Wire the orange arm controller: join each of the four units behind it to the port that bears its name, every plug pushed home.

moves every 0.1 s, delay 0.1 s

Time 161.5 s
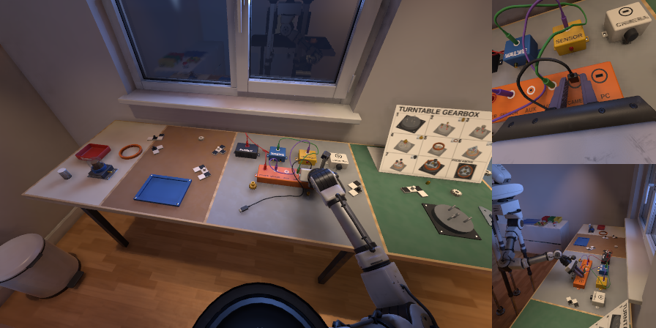C544 R568651393513564576599500483031e580626260 E510544

hold
R499497495500500500514
R498492490
R496485482499500500500
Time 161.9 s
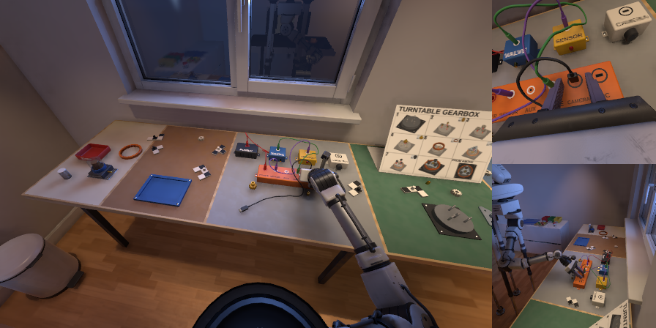C544 R568651392513564576599500483048e580626260 E510544

R495479477498500501500
R493477475496502503500
R491476476493504505500e509484495
R489477478490505507500e511478504
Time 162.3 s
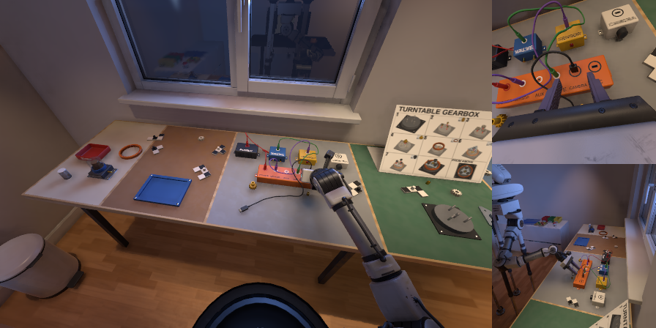C544 R566643383513566574598502482049e582624254 E510544

R488478481488506509500
R486478482486507510500
R485478483485508510500
R483480484485508510500
